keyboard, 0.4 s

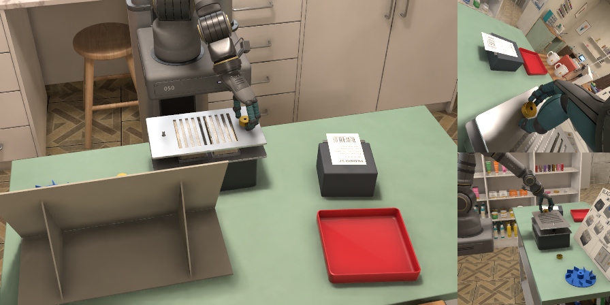R 32 830 1123, -1 100 1, 53 2 -85, 35, tips 12 16 104, 20 63 105, 5 63 105. Base. Camera 1748, 0 64 77, 100 0 0

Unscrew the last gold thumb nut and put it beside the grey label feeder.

> e21
